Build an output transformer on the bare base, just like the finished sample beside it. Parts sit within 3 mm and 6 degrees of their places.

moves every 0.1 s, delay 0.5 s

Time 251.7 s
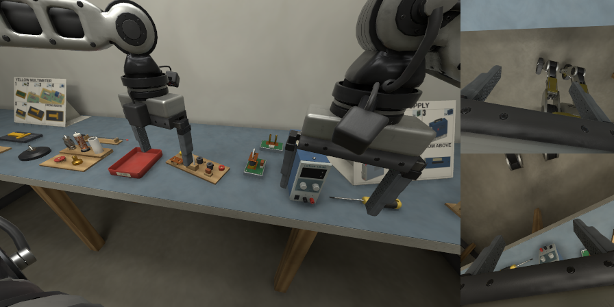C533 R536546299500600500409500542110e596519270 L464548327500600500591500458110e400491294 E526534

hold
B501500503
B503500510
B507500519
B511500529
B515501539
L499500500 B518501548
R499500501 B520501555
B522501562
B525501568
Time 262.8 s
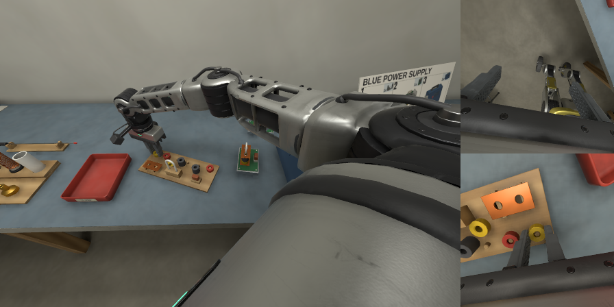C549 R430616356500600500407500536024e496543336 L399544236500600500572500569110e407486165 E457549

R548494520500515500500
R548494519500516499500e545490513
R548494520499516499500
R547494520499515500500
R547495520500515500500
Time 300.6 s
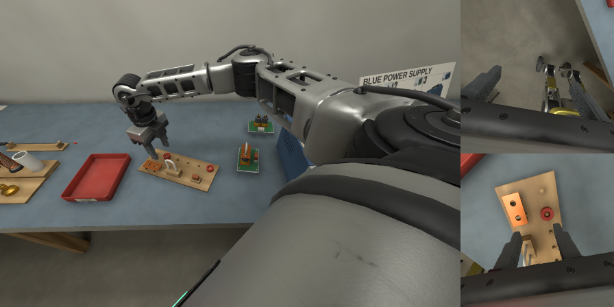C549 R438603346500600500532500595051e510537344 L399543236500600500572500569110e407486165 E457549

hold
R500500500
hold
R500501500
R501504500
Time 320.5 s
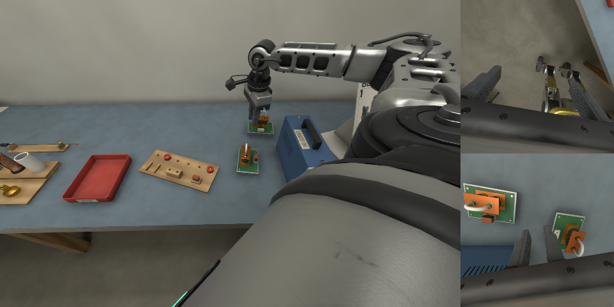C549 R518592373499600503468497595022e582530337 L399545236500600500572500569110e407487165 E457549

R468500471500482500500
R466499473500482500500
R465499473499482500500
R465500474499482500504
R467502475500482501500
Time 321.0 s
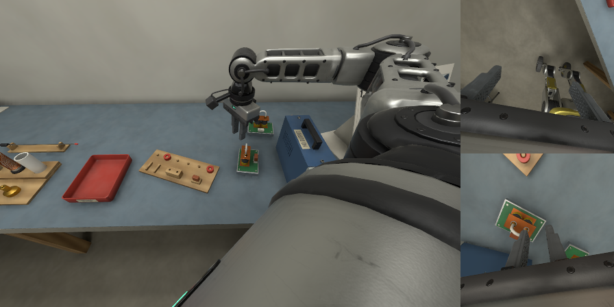C549 R505591354499600501438498579027e576532340 L399545236500600500572500569110e407487165 E457549

R470505477500482501500
R476508482500484500500
R482510487500487500500
R487512490500491500500
R489514491500496500505
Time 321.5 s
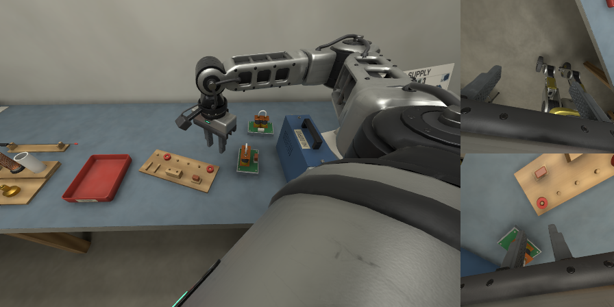C549 R487591339499600501416499554036e559533348 L399545236500600500572500569110e407487165 E457549

R491518492e488505500
R493521494500500500497
R496520496
R499518499
R500512500
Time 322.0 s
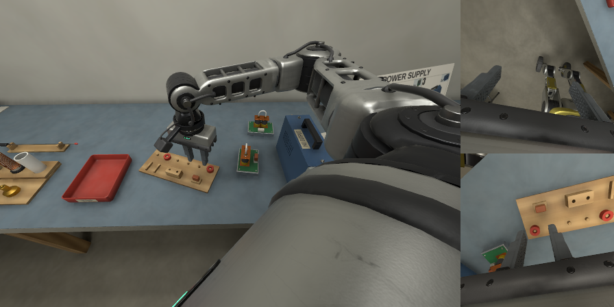C549 R475595330498600501405498530036e545536350 L399545236500600500572500569110e407487165 E457549

R500505500
hold
hold
hold
hold
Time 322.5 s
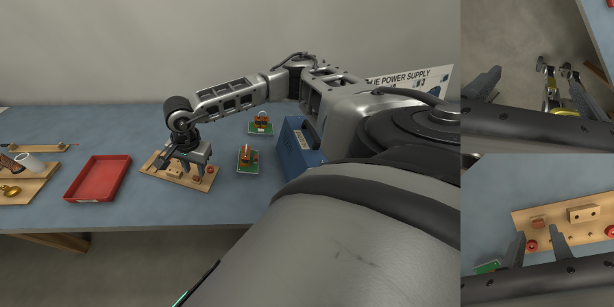C549 R472606327499600501404499529038e540541349 L399545236500600500572500569110e406487165 E457549

R499509501500500501500
R498518502499500502500
R499520501
R500515500
R500508500
R500503500
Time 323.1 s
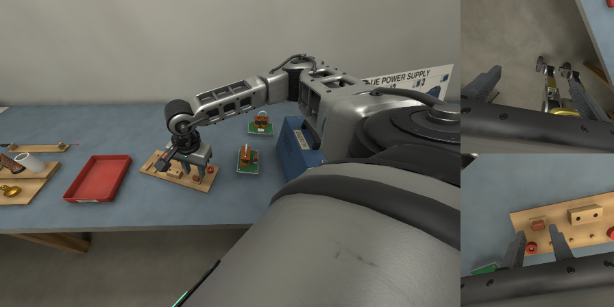C549 R472607328498600501404498529038e540542349 L399545236500600500572500569110e406487165 E457549

hold
R500500500500500500473
hold
hold
hold
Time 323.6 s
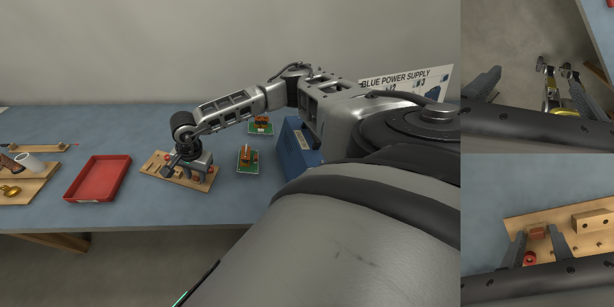C549 R471615328497600500404497529038e541545349 L399545236500600500572500569110e406487165 E457549

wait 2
R500490500
R500480502
R503475513500499500500
R508476525500498500500
R513485538500497500500
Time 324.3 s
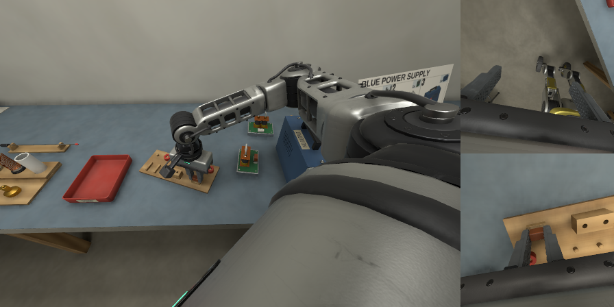C549 R471615328497600500404497529021e541545349 L399545236500600500572500569110e406487165 E457549

R516495546500497499500
R518501549500497499500
R520501549501497499500
R523501548501497500500
R527501546501497500500
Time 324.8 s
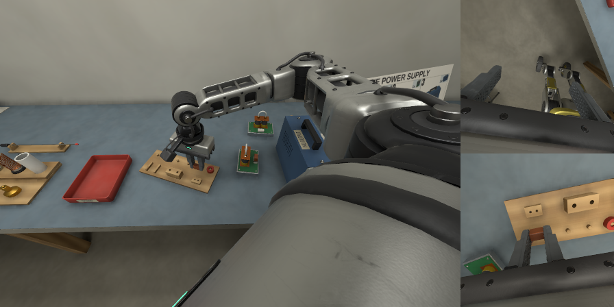C549 R473605335496600500404497527021e544540349 L399545236500600500572500569110e407487165 E457549

R533501543500496499500
R539501539500496499500
R544500532501497499500
R547500527501497499500
R548500522500496500500
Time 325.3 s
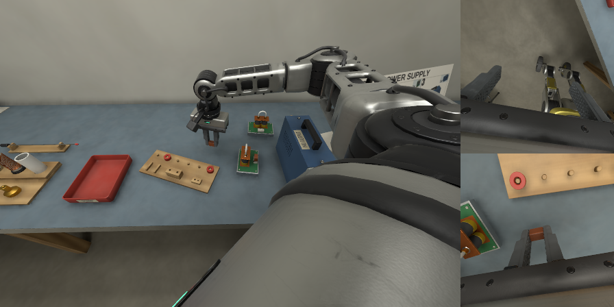C549 R484605361497600500402498521021e554538348 L399545236500600500572500569110e407487165 E457549

R548500519500497500500
R546501517501497499500
R542501515500497499500
R534503511500498499500
R525505508500498499500
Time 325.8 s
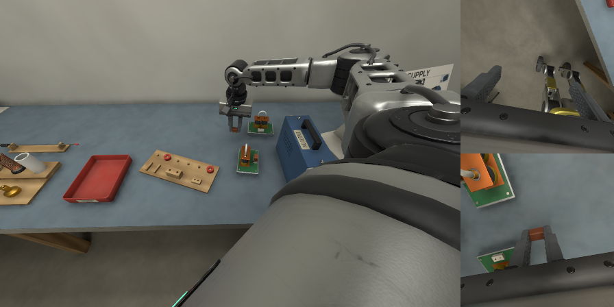C549 R506605379499600500401499515021e567536345 L399545236500600500572500569110e406487165 E457549

R517507506
R511508505
R506506503
hold
hold
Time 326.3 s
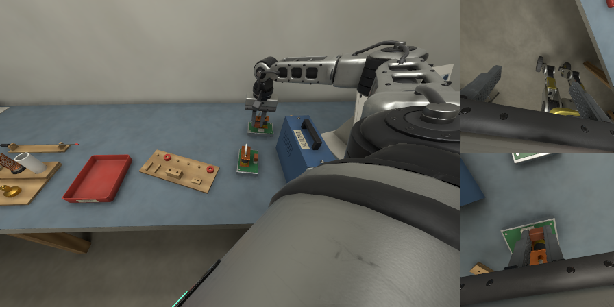C549 R528606387500600500400500510021e578533339 L399545236500600500572500569110e406487165 E457549

hold
hold
R500502501
R500503501
R500504500
R500505500
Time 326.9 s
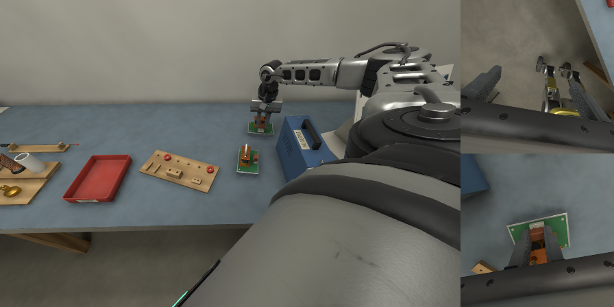C549 R532609389500600500400500509021e579534338 L399545236500600500572500569110e406487165 E457549

R500505500
R500505500
R500506500
R500508500
R501509500
R501508499
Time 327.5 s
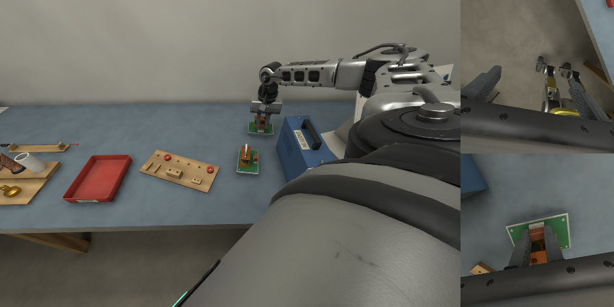C549 R532610389500600500400500509021e579534339 L399545236500600500572500569110e406487165 E457549

R501506499
hold
hold
R500503499
R500501499
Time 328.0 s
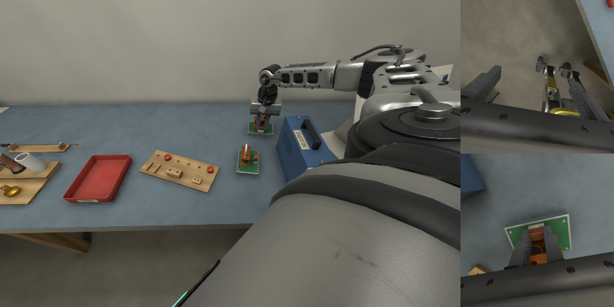C549 R532612390500600500400500509021e578535339 L399545236500600500572500569110e407487165 E457549

R500500499
hold
hold
R500500499499500500514
R500500499499500500508
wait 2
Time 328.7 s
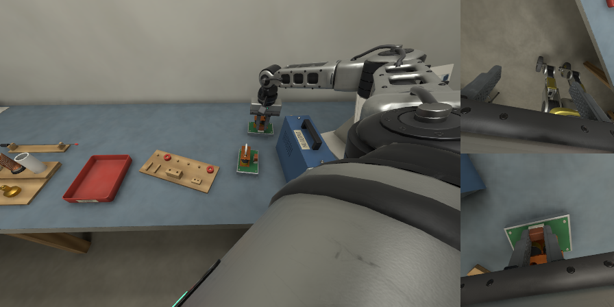C549 R532612389500600500400500509021e578534339 L399545236500600500572500569110e406487165 E457549

R500495501
R500486500
R500473501
R500461502
R500454498500500500513
R501451490
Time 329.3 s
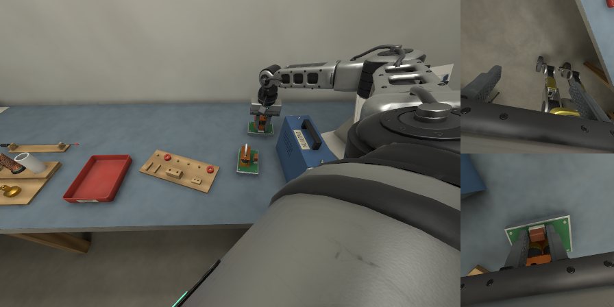C549 R532612389500600499400500509029e578535339 L399545236500600500572500569110e407487165 E457549

R502454483500500500522
R502462479
R501471481500500500507
R501479486
R500487491
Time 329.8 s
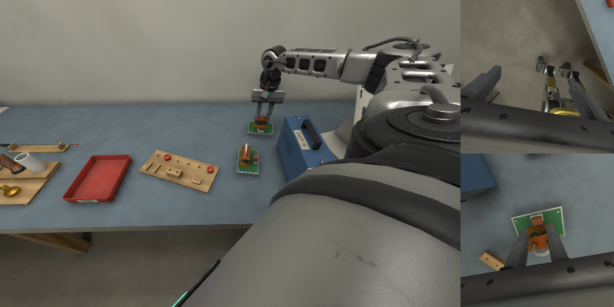C549 R532596389500600500400500509037e581531337 L399545236500600500572500569110e407487165 E457549

hold
hold
hold
hold
hold
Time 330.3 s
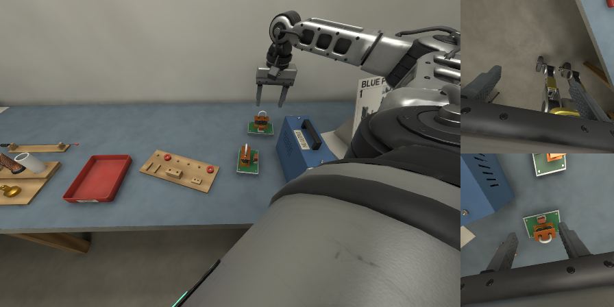C549 R533577380500600501400499509066e587528332 L399545236500600500572500569110e406487165 E457549

hold
hold
hold
hold
hold
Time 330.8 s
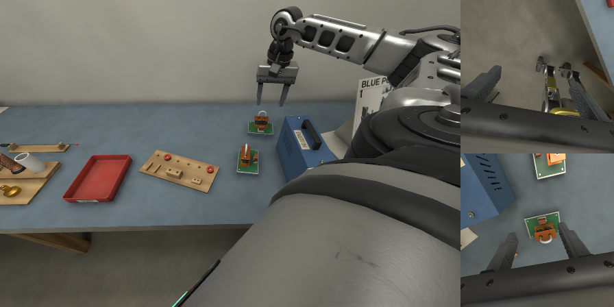C549 R533576379500600500400500509066e588528332 L399545236500600500572500569110e407487165 E457549

hold
hold
hold
hold
hold
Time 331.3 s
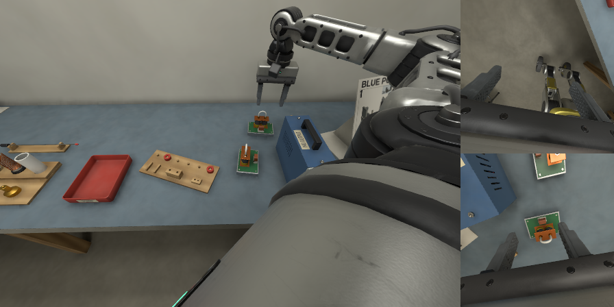C549 R533576379500600500400500509066e588528332 L399545236500600500572500569110e407487165 E457549

done
